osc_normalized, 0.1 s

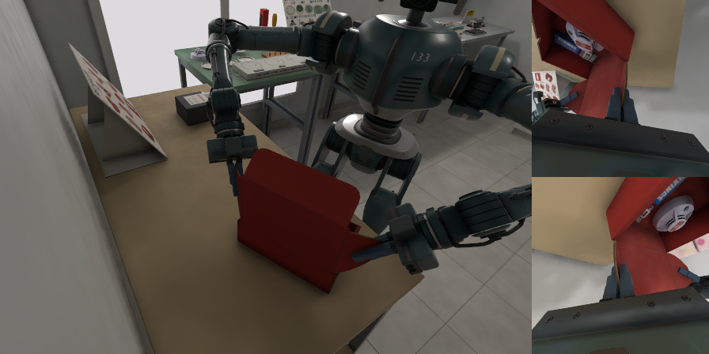R 580 -141 158, 47 57 -67, -75 66 5, 2. L 573 143 161, 38 -65 -66, 83 55 -6, 2. Base. Camera 958 153 620, -65 -39 -66, -57 82 8

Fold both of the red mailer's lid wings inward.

[-0.011, 0.009, 0.001, -0.011, -0.003, -0.114, 1.00, -0.012, -0.009, -0.005, 0.009, 0.001, 0.112, 1.00, 0.000, 0.000, 0.000]
